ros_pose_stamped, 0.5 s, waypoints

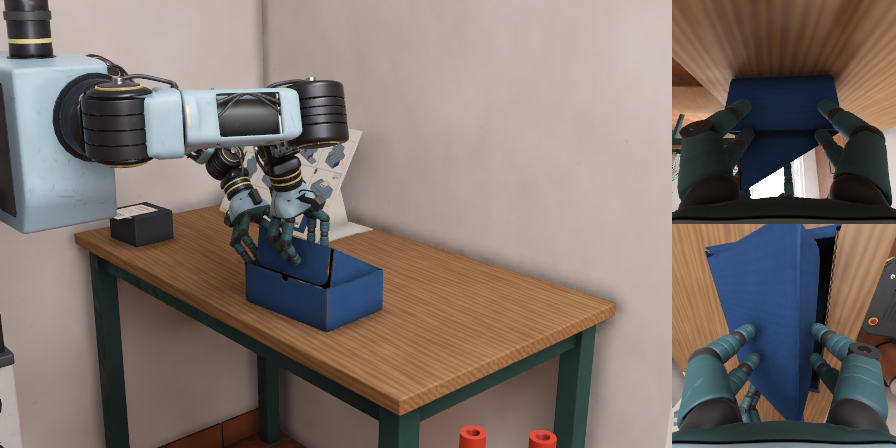R 524 -39 130, 27 1 -96, -96 -5 -27, 55, tips 19 -37 131, 19 35 131, -19 36 131, -19 -36 131. L 547 108 83, 3 -64 -77, 100 4 1, 69, tips 19 43 131, 19 -42 131, -19 -43 131, -19 45 131. Base. Camera -407 -1219 611, 63 73 -28, 76 -65 0
right_pose: {position: {x: 0.5237, y: -0.0387, z: 0.1304}, orientation: {x: -0.717, y: 0.683, z: -0.095, w: 0.098}}
right_gripper: {position: 0.0551}
right_thumb: {thumb_x: 0.0186, thumb_y: -0.0365, thumb_z: 0.1313}
right_index: {index_x: 0.0186, index_y: 0.0348, index_z: 0.1314}
right_middle: {middle_x: -0.0186, middle_y: 0.0356, middle_z: 0.1306}
right_ring: {ring_x: -0.0186, ring_y: -0.0359, ring_z: 0.1311}
left_pose: {position: {x: 0.5466, y: 0.1075, z: 0.0832}, orientation: {x: 0.653, y: 0.675, z: -0.233, w: 0.251}}
left_gripper: {position: 0.0694}
left_thumb: {thumb_x: 0.0188, thumb_y: 0.0431, thumb_z: 0.1313}
left_index: {index_x: 0.0186, index_y: -0.0425, index_z: 0.1312}
left_middle: {middle_x: -0.0186, middle_y: -0.0432, middle_z: 0.1311}
left_ring: {ring_x: -0.0186, ring_y: 0.0449, ring_z: 0.1310}
base: {forward: 0.0000, left: 0.0000, turn_left: 0.000}

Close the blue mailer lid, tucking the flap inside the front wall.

right_pose: {position: {x: 0.5023, y: -0.0403, z: 0.1151}, orientation: {x: -0.723, y: 0.687, z: -0.046, w: 0.050}}
right_gripper: {position: 0.0526}
right_thumb: {thumb_x: 0.0186, thumb_y: -0.0354, thumb_z: 0.1313}
right_index: {index_x: 0.0186, index_y: 0.0315, index_z: 0.1307}
right_middle: {middle_x: -0.0186, middle_y: 0.0306, middle_z: 0.1307}
right_ring: {ring_x: -0.0186, ring_y: -0.0335, ring_z: 0.1312}
left_pose: {position: {x: 0.5457, y: 0.1070, z: 0.0795}, orientation: {x: 0.652, y: 0.676, z: -0.240, w: 0.245}}
left_gripper: {position: 0.0697}
left_thumb: {thumb_x: 0.0188, thumb_y: 0.0433, thumb_z: 0.1313}
left_index: {index_x: 0.0186, index_y: -0.0428, index_z: 0.1312}
left_middle: {middle_x: -0.0186, middle_y: -0.0431, middle_z: 0.1309}
left_ring: {ring_x: -0.0186, ring_y: 0.0404, ring_z: 0.1316}
base: {forward: 0.0004, left: 0.0002, turn_left: 0.000}
